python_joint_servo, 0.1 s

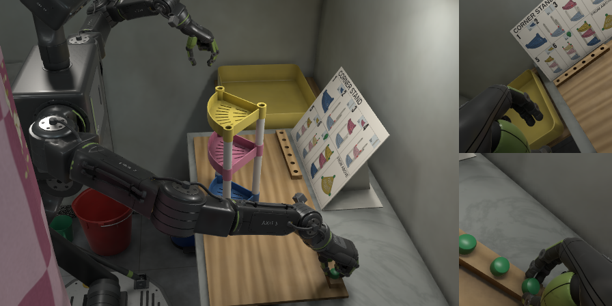R joints 84 40 -110 57 82 -33 28, 670 -340 45, 1 -1 -100, 100 0 1, 18, tips 15 30 124, 24 62 125, 6 64 125, -10 40 59, -21 39 54. L joints 93 88 -69 128 -99 80 -140, 392 348 292, 0 0 -100, -100 0 0, 35, tips 15 -22 124, 23 -71 125, 7 -71 125, -10 -40 66, -21 -39 60. Torso joints 440. Base. Camera 300 -1072 957, 11 80 -59, 99 -12 2
right.servo_j([1.473, 0.697, -1.920, 0.987, 1.426, -0.572, 0.484])
right.gripper.move(0.018)
right.move_thumb(0.015, 0.030, 0.124)
right.move_index(0.024, 0.062, 0.125)
right.move_middle(0.006, 0.064, 0.125)
right.move_ring(-0.010, 0.040, 0.059)
right.move_little(-0.021, 0.039, 0.054)
left.servo_j([1.627, 1.540, -1.199, 2.238, -1.722, 1.405, -2.436])
left.gripper.move(0.035)
left.move_thumb(0.015, -0.022, 0.124)
left.move_index(0.023, -0.071, 0.125)
left.move_middle(0.007, -0.071, 0.125)
left.move_ring(-0.010, -0.040, 0.066)
left.move_little(-0.021, -0.039, 0.060)
torso.move(0.440)
base.move(0.000, 0.000, 0.000)

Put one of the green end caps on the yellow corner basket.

right.servo_j([1.512, 0.720, -1.912, 1.031, 1.415, -0.612, 0.496])
right.gripper.move(0.003)
right.move_thumb(0.016, 0.039, 0.122)
right.move_index(0.023, 0.056, 0.124)
right.move_middle(0.006, 0.059, 0.123)
right.move_ring(-0.010, 0.041, 0.057)
right.move_little(-0.021, 0.040, 0.052)
left.move_thumb(0.015, -0.021, 0.124)
base.move(0.000, 0.000, 0.001)
